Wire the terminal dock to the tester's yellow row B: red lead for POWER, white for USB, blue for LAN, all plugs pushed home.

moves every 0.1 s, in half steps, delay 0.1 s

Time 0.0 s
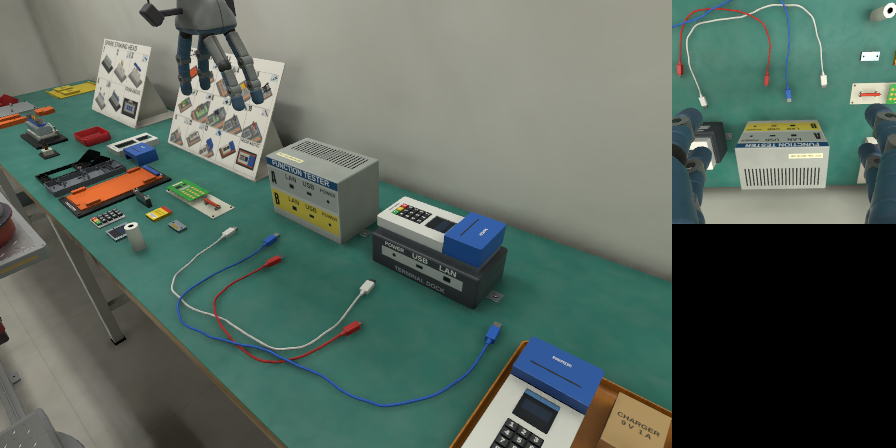C534 R449544422500600500426500567126t518426647i518574647m482574647r482426647e360454412

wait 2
R498500501
R499500503 B500499500
R497500503 B500498500
R497500503 B500497500
R495498504 B500496500
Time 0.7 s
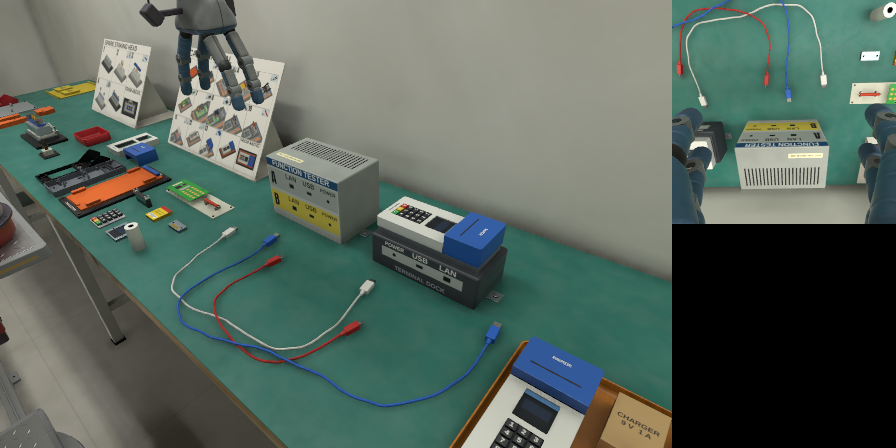C534 R449545423500600500426500567126t518426647i518574647m482574647r482426647e360454411

R493500505 B500496500
R493500505 B500496500
R492500507 B500495500
R492500507 B500494500
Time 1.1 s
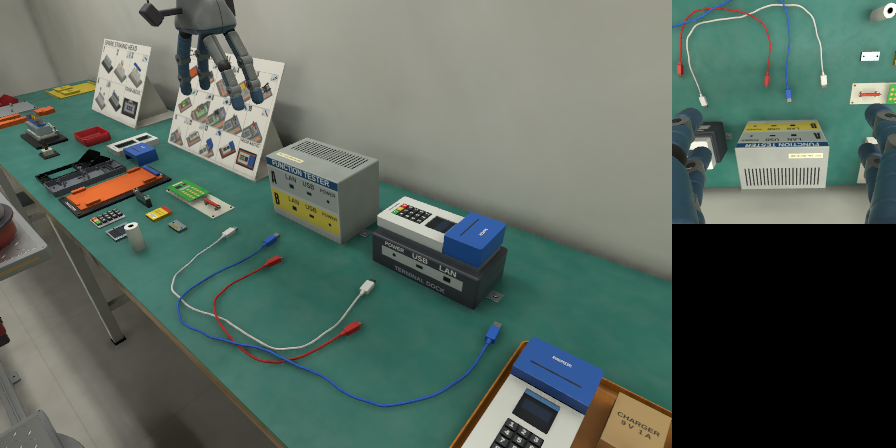C534 R449544423500600500426500567126t518426647i518574647m482574647r482426647e360454411

R490500508 B500493500
R491500510 B500493500
R489500511 B500493500
R489500511 B500492500
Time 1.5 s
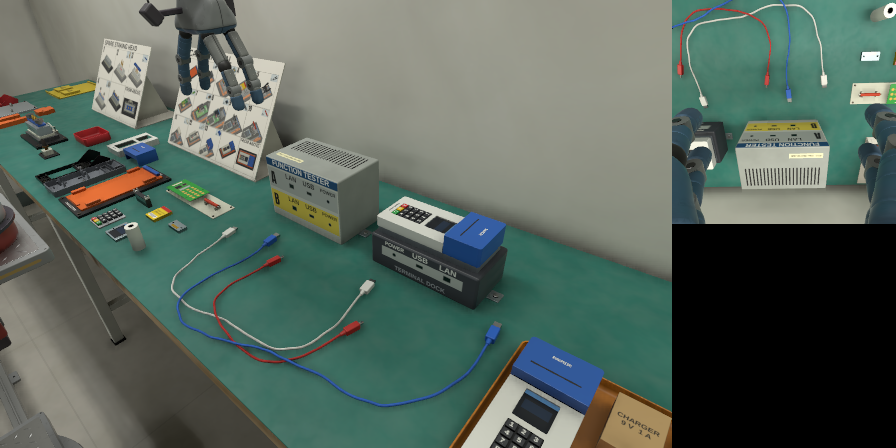C534 R449544422500600500426500567126t518426647i518574647m482574647r482426647e360453409

R487500511 B500491500
R487502511 B500490500
R486500514 B500490500
R486500514 B500490500
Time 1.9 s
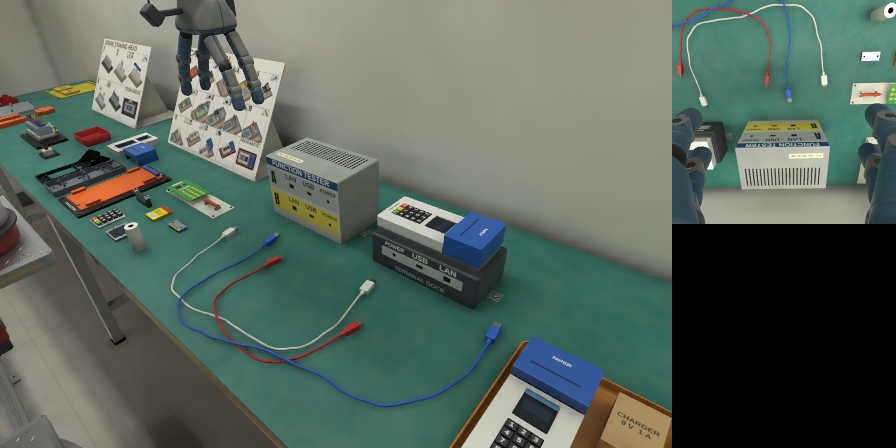C534 R449544422500600500426500567126t518426647i518574647m482574647r482426647e361452407

R484500515 B500489500
R484500515 B500489500
R484500515 B500488500
R483500517 B500488500
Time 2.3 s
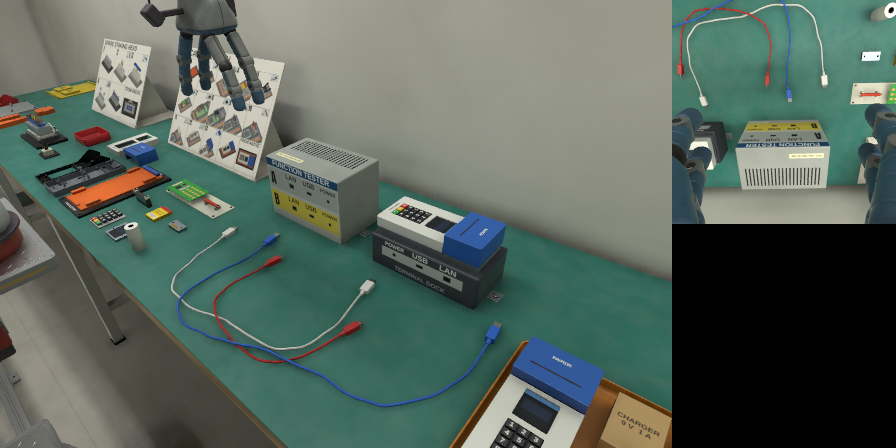C534 R449545422500600500426500567126t518426647i518574647m482574647r482426647e362452404

R481500518 B500487499
R479500519 B500487499
R480500516 B500486500
R481500518 B500486500
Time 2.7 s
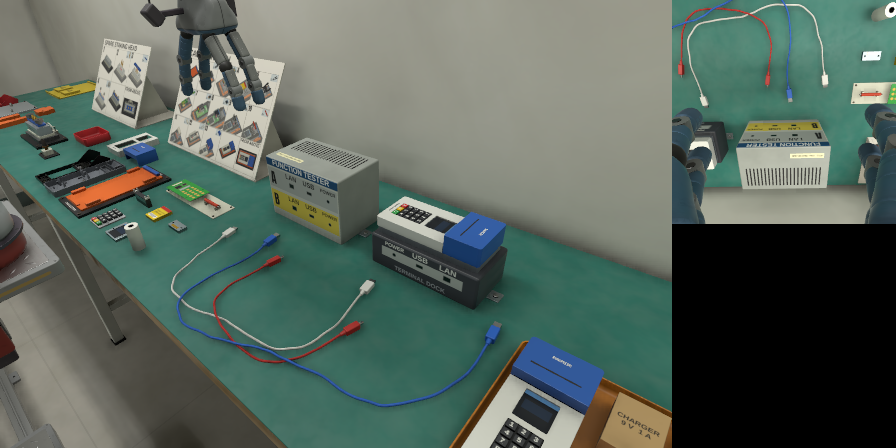C534 R450545422500600500426500567126t518426647i518574647m482574647r482426647e363451401

R479500519 B500485500
R480500520 B500485500
R478500521 B500485500
R477500519 B500484500
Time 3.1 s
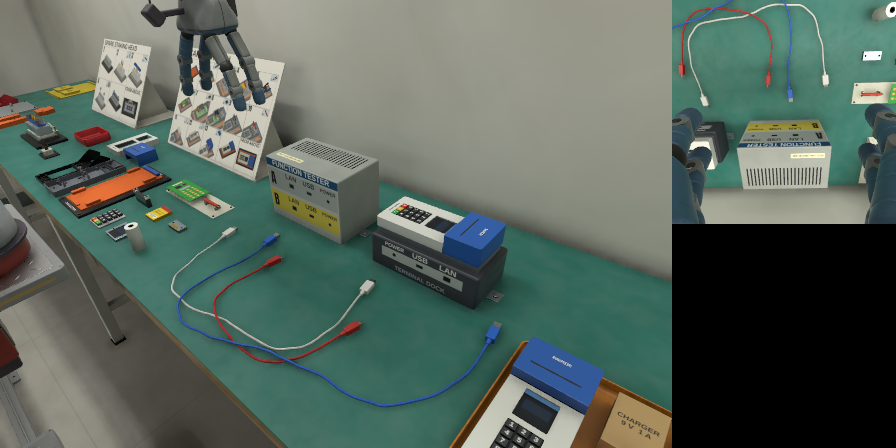C534 R450545422500600500426500567126t518426647i518574647m482574647r482426647e365450397

R477498519 B500484500
R478500521 B500484500
R476500522 B500484500
R476500522 B500483500
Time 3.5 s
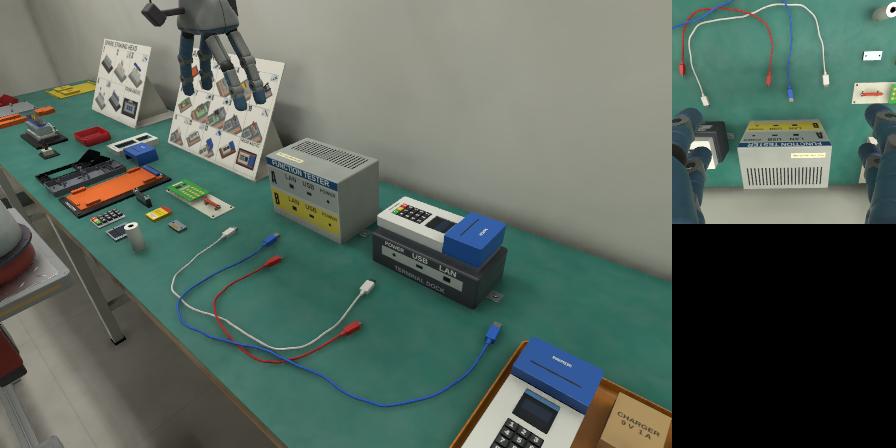C534 R450544422500600500426500567126t518426647i518574647m482574647r482426647e366449393

R476500522 B500483500
R476500522 B500483500
R474500523 B500483500
R476500522 B500482500
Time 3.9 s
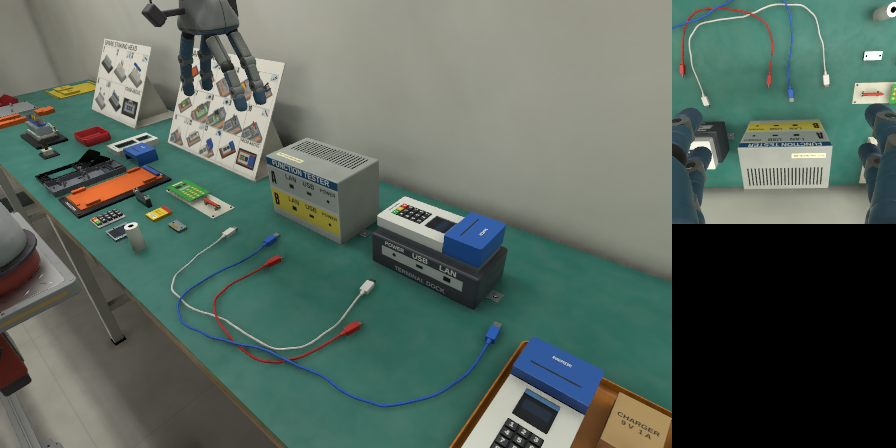C534 R450545421500600500426500567126t518426647i518574647m482574647r482426647e368449388

R475500524 B500482500
R475500524 B500482499
R474500523 B500482499
R476500522 B500482500
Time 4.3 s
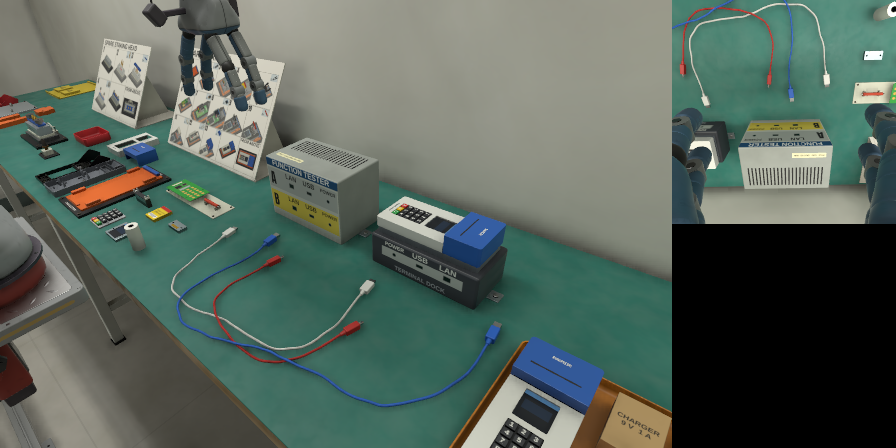C534 R450544421500600500426500567126t518426647i518574647m482574647r482426647e371448383

R475500524 B500482500
R475500524 B500482500
R474500523 B500482500
R474500523 B500482500
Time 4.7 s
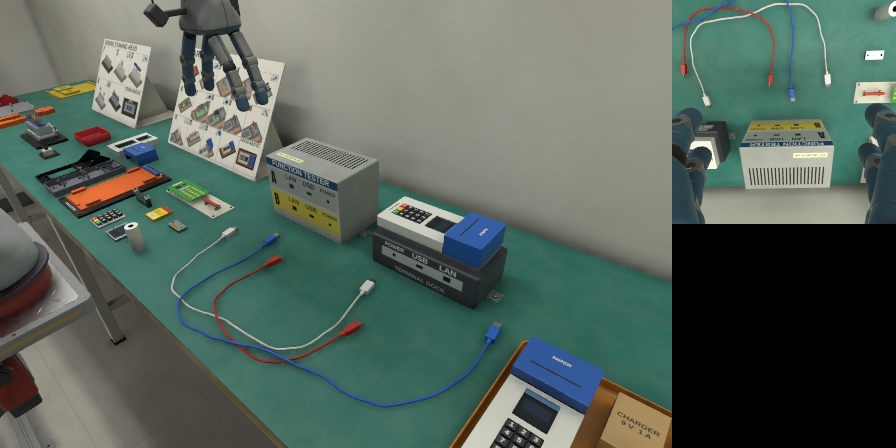C534 R451545421500600500426500567126t518426647i518574647m482574647r482426647e374448378

R474500523 B500482500
R474500523 B500482500
R474500523 B500482500
R475500524 B500483500
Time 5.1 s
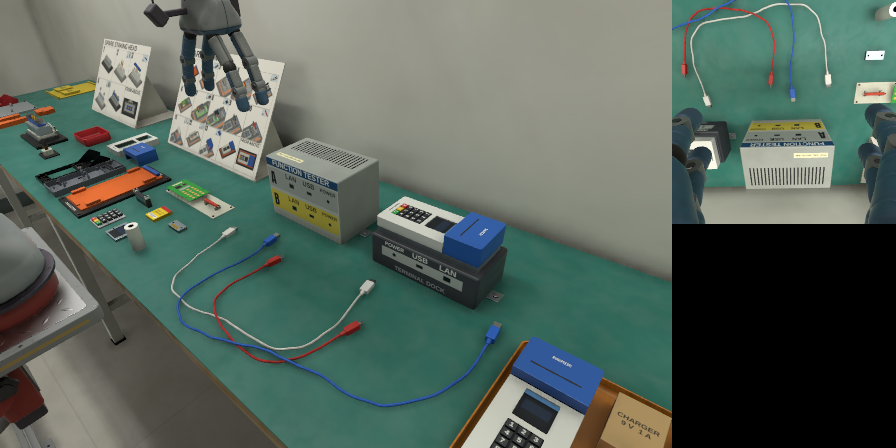C534 R451544421500600500426500567126t518426647i518574647m482574647r482426647e378447373

R476500522 B500483500
R476500522 B500483500
R476500522 B500483500
R475500524 B500483500
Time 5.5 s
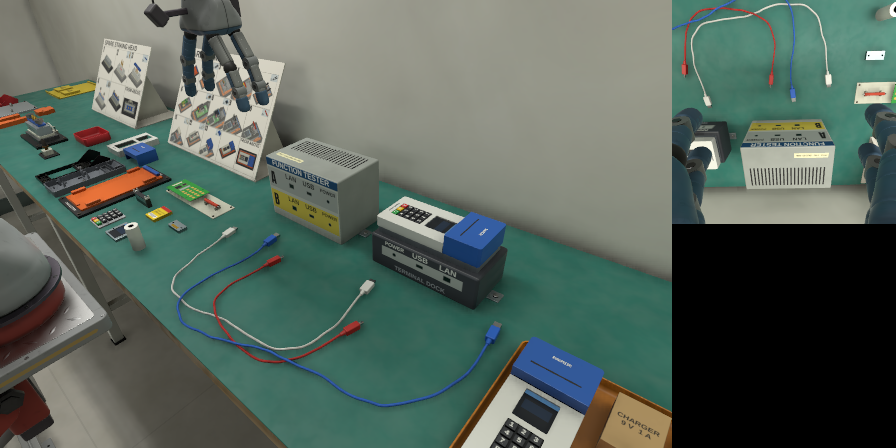C534 R451545420500600500426500567126t518426647i518574647m482574647r482426647e381447367

R476500522 B500483500
R478500521 B500483499
R478500521 B500484499
R477500519 B500484500
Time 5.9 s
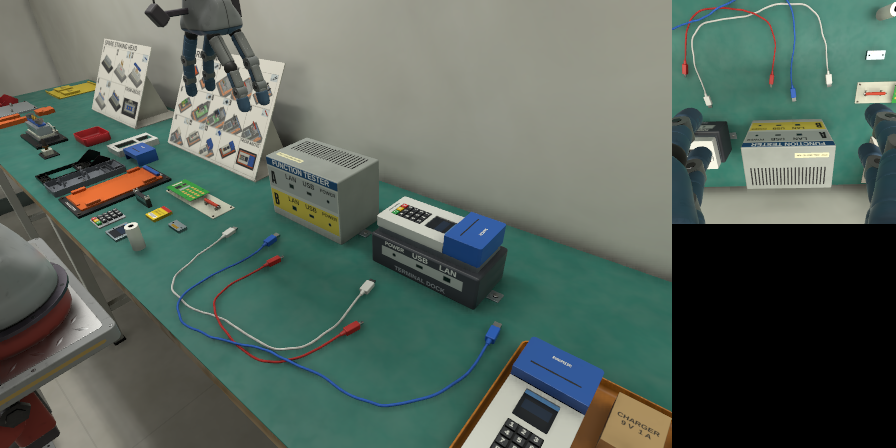C534 R452544420500600500426500567126t518426647i518574647m482574647r482426647e386447363

R477500519 B500485500
R479500519 B500485500
R480500520 B500485500
R479500519 B500485500
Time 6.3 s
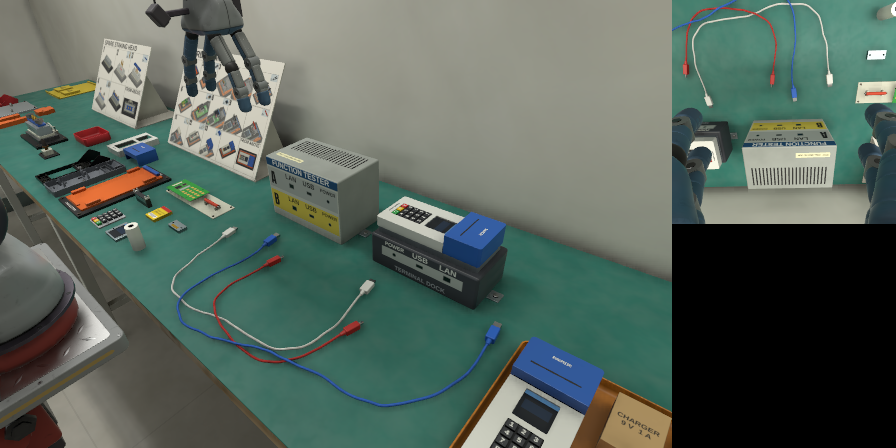C534 R452545420500600500426500567126t518426647i518574647m482574647r482426647e390447358

R479500519 B500486500
R481500518 B500487500
R483500517 B500487500
R482500515 B500487500
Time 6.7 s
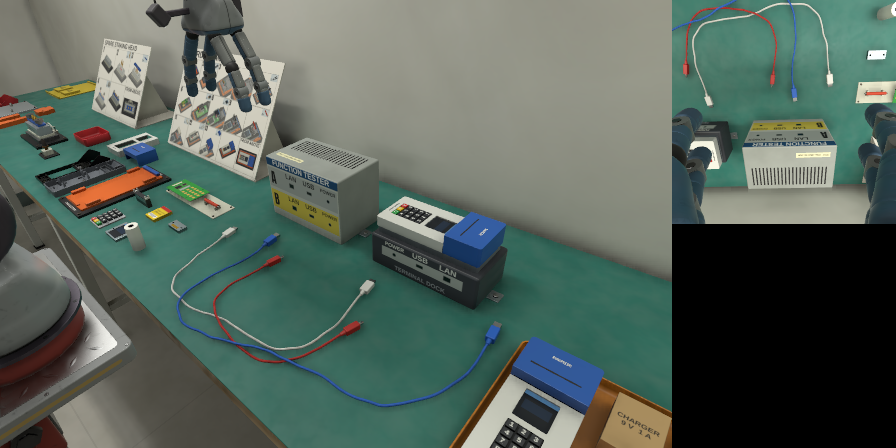C534 R452544420500600500426500567126t518426647i518574647m482574647r482426647e394447355

R482500515 B500487500
R482500515 B500488500
R484500515 B500489500
R484500515 B500490500
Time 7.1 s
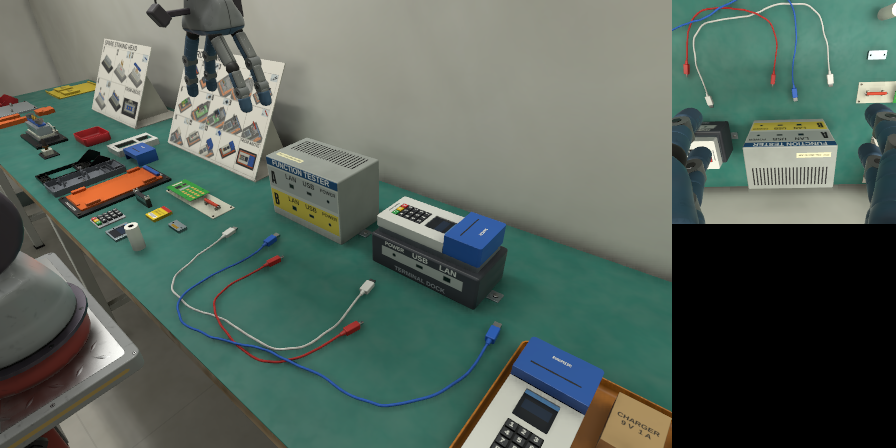C534 R453545419500600500426500567126t518426647i518574647m482574647r482426647e397447351

R486500514 B500490500
R488500513 B500490500
R487500511 B500491500
R487500511 B500492500
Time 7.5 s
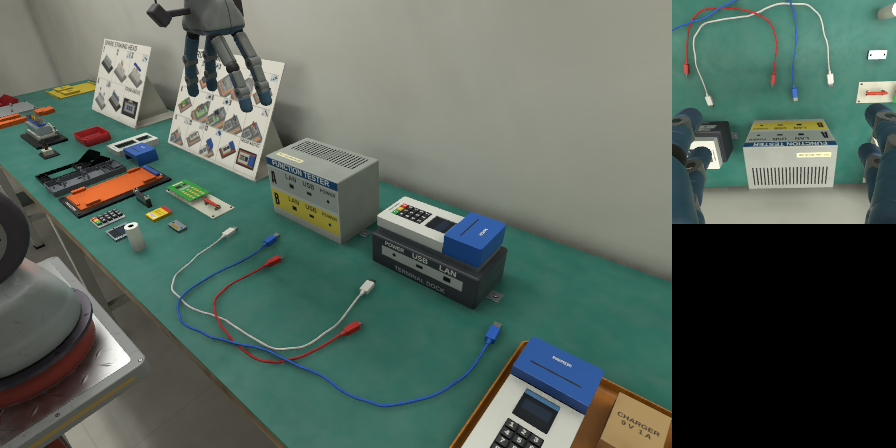C534 R453544419500600500426500567126t518426647i518574647m482574647r482426647e400447349

R489500511 B500492500
R491500510 B500492500
R490500508 B500493500
R492500507 B500494500
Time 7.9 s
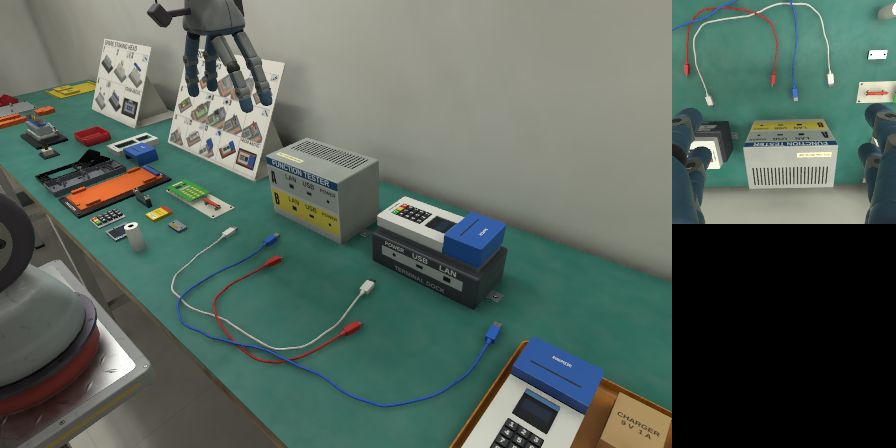C534 R453544419500600500426500567126t518426647i518574647m482574647r482426647e403447347

R492500507 B500495500
R494500507 B500495500
R494500507 B500496500
R495500504 B500496500
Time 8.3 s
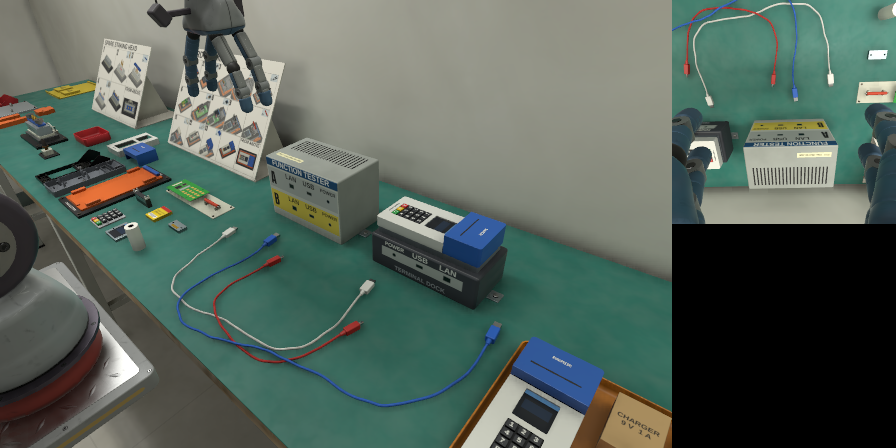C534 R453544419500600500426500567126t518426647i518574647m482574647r482426647e405447346

R495500504 B500497500
R497500503 B500497500
hold
hold
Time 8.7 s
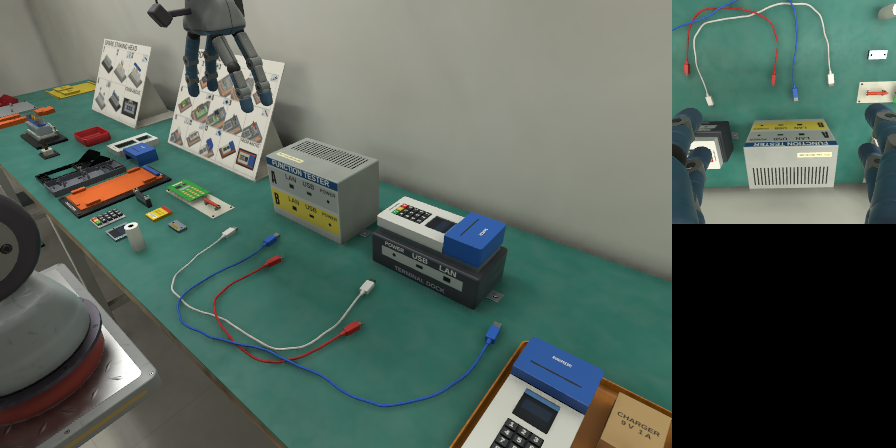C534 R453545419500600500426500567126t518426647i518574647m482574647r482426647e406447345

R498500501
hold
hold
hold
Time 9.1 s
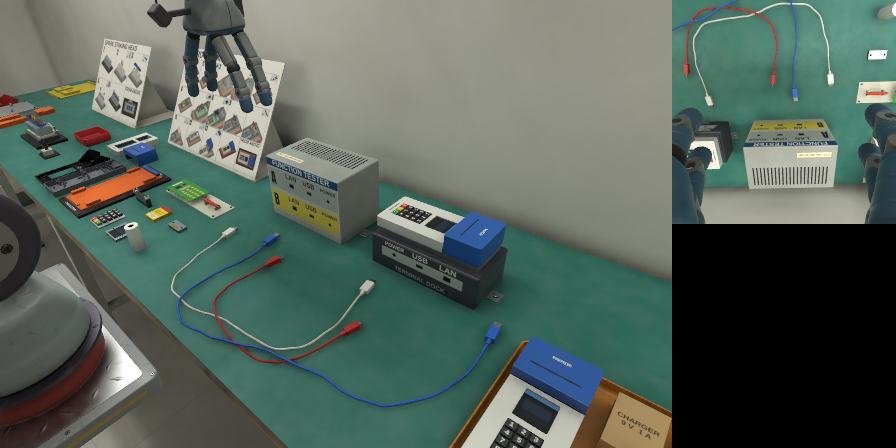C534 R453545419500600500426500567126t518426647i518574647m482574647r482426647e406447345

R500514496500502500500t500503500i500497500m500497500r500503500
R501530491t500507500i500493500m500493500r500507500
R500544489500504500500t500510500i500491500m500491500r500509500
R499552487500504500500t500510500i500490500m500490500r500510500
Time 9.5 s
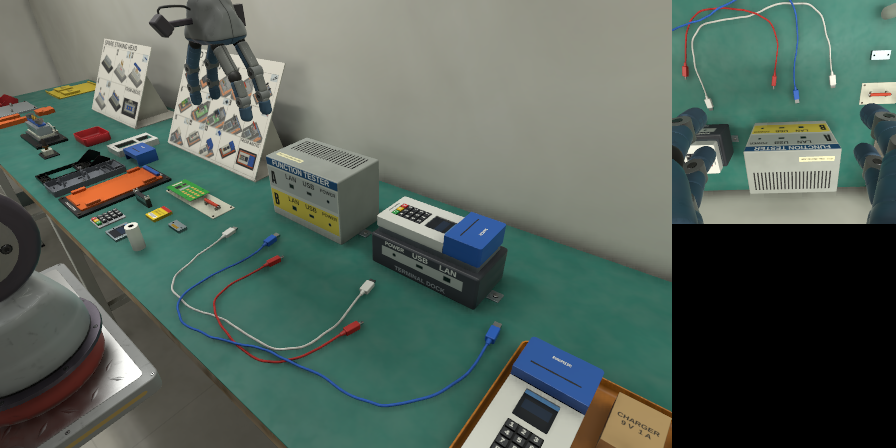C534 R453549418500600500427500568120t518432647i518568647m482568647r482432647e406447346

R500560489500504500500t500509500i500490500m500490500r500510500
R500564489500504500500t500506500i500490500m500490500r500510500
R501568491500504500500t500505500i500489500m500489500r500511500
R501568491502504499500t500505500i500489500m500489500r500511500
